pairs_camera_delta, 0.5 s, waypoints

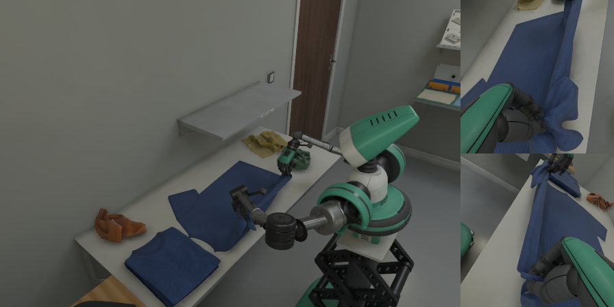R 323 114 1840, 10 89 45, -75 37 -56, 1, tips 14 34 125, 21 51 126, 4 50 127, -13 47 121, -28 49 109. L 69 287 1513, 14 89 43, 8 43 -90, 0, tips 16 -43 125, 22 -58 126, 5 -55 126, -12 -49 122, -27 -83 110. Base. Camera 1170, -2 -85 -53

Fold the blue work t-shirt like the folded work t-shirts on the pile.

R: position x=-37 y=+0 z=+31 rotation rx=-4.2 ry=+2.6 rz=-3.8 grip=-1 thumb thumb_x=+3 thumb_y=+21 thumb_z=-7 index index_x=-1 index_y=-12 index_z=-5 middle middle_x=+0 middle_y=-8 middle_z=-4 ring ring_x=+0 ring_y=+0 ring_z=+0 little little_x=+0 little_y=+0 little_z=+0 | L: position x=-51 y=+2 z=+45 rotation rx=-4.7 ry=+3.0 rz=-5.3 thumb thumb_x=+6 thumb_y=-45 thumb_z=-29 index index_x=-2 index_y=+25 index_z=-12 middle middle_x=+1 middle_y=+15 middle_z=-8 ring ring_x=+0 ring_y=-1 ring_z=+0 little little_x=+0 little_y=+0 little_z=+0 | base forward=+1 left=+0 turn_left=+0.0
